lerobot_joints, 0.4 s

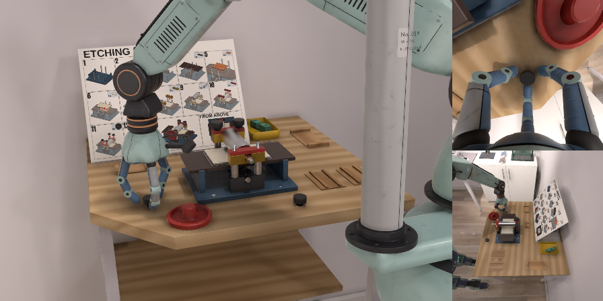R joints -49 51 81 -6 44 -74, 378 448 19, 0 0 -100, -61 79 0, 38, tips 0 -27 146, 23 13 147, -23 14 147. Torso joints 308. Base. Camera -558 561 482, 89 -27 -36, -30 -95 -2
{"j1.pos": -48.8, "j2.pos": 50.9, "j3.pos": 81.4, "j4.pos": -6.3, "j5.pos": 44.2, "j6.pos": -74.2, "grip.pos": 26, "thumb_x.pos": 0.0, "thumb_y.pos": -26.9, "thumb_z.pos": 146.3, "index_x.pos": 23.4, "index_y.pos": 13.1, "index_z.pos": 146.7, "middle_x.pos": -23.1, "middle_y.pos": 13.5, "middle_z.pos": 146.6, "t1.pos": 307.5, "forward.pos": 0.0, "left.pos": 0.0, "turn_left.pos": 0.0}

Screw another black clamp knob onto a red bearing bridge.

{"j1.pos": -48.8, "j2.pos": 51.0, "j3.pos": 81.3, "j4.pos": -6.1, "j5.pos": 44.3, "j6.pos": -74.4, "grip.pos": 20, "thumb_x.pos": 0.0, "thumb_y.pos": -22.9, "thumb_z.pos": 146.3, "index_x.pos": 18.3, "index_y.pos": 11.1, "index_z.pos": 146.7, "middle_x.pos": -19.1, "middle_y.pos": 10.5, "middle_z.pos": 146.6, "t1.pos": 307.6, "forward.pos": -0.2, "left.pos": -0.1, "turn_left.pos": 0.0}
